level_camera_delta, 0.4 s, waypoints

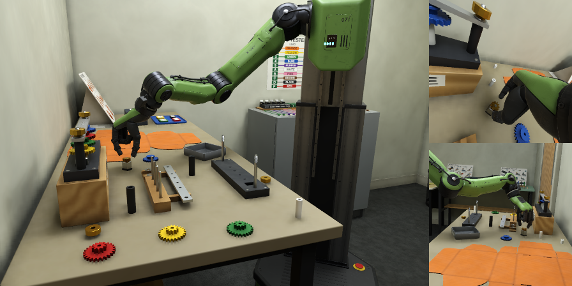R -263 257 904, -1 100 -4, -93 0 36, 19, tips 15 23 124, 15 70 125, 6 43 74, -10 40 66. Base. Camera 312, 0 24 97, 100 0 0

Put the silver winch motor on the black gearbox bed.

R498528500499493501502t500499500i499502500m500500500r500500501 B500500500
